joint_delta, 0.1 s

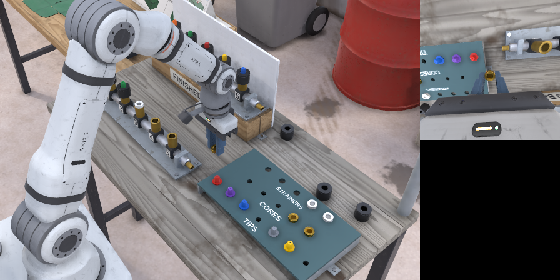R joints -11 23 115 0 42 8, 518 90 114, 0 0 -100, -6 100 0, 23. Torso joints 517. Base. Camera -29 -668 1048, 41 59 -70, 82 -58 -1

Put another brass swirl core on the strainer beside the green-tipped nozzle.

R436492493506515560477 B500500500
